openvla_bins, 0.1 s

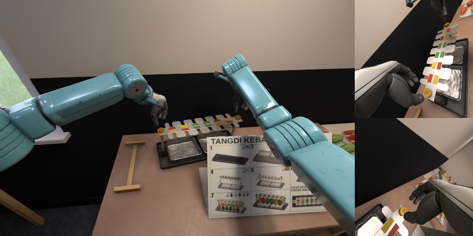R 284 -45 638, 0 80 60, 92 -23 31, 32, tips 15 23 125, 24 71 126, 6 70 125. L -71 5 564, 0 80 60, -36 56 -75, 32, tips 15 -23 124, 24 -70 125, 6 -70 125. Base. Head -6 36. Camera 563, 0 -81 -59

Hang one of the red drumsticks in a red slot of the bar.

128 128 128 128 128 128 86 128 128 128 128 128 128 128 128 128 123 128 125 128 127 127 85 128 128 128 128 128 128 128 128 128 128 128 128 128 128
